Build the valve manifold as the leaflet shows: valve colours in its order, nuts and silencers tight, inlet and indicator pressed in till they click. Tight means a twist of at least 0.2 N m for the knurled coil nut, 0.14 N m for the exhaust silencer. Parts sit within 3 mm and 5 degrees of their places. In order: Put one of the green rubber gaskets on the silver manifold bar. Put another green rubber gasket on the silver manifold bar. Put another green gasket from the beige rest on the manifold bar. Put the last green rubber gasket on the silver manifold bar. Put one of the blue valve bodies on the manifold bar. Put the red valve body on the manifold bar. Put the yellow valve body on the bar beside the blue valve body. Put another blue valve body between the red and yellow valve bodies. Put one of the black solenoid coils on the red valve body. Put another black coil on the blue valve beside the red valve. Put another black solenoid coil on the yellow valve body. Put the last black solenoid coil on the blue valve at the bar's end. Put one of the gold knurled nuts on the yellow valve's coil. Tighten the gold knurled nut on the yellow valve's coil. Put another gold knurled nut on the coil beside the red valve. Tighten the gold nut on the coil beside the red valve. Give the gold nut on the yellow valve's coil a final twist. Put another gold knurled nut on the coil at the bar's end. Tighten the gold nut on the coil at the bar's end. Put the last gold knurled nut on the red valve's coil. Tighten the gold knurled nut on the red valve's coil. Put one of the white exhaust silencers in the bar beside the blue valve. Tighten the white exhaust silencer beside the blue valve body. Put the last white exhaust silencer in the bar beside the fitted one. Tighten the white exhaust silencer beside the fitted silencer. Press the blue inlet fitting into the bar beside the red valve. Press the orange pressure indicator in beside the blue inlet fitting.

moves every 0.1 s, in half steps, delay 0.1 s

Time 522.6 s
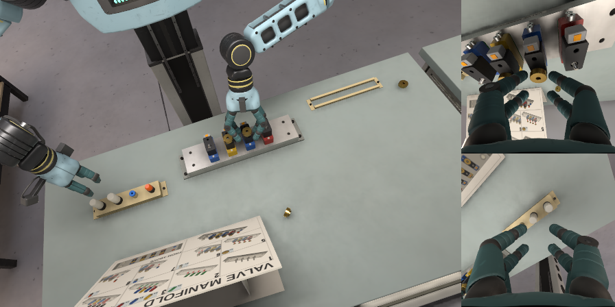C563 R388651305500600500406500535033t518476631i519525631m481525631r481476631e326593350 L490663340501590457600500502030t518523631i519477631m481477631r481523631e553594402

L496498502500554500500t500497498i500508496m500505498r500495498
L494500504500582500500t500493496i500514494m500509496r500491496
L492500506500608500500t500491496i500515494m500511495r500489495e517458525
L492498508500626500500t500489496i500516494m500509496r500491496
L492498510500636500500t500489497m500505498r500495498
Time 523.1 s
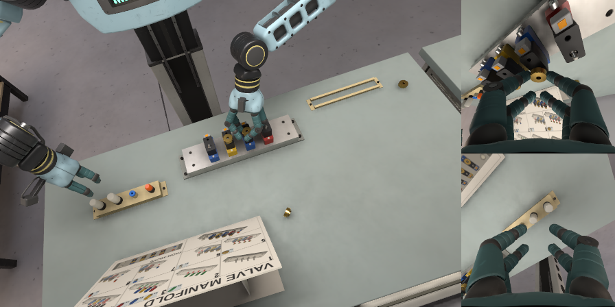C563 R388651305500600500406500535033t518476631i519525631m481525631r481476631e326593350 L488663340483590460592499460020t518519630i519482631m481491628r481509628e555590406

L494498510500638500500
L497498512500640502500
L497498512500640502500
L499496514500640502500
L501498514500640502500
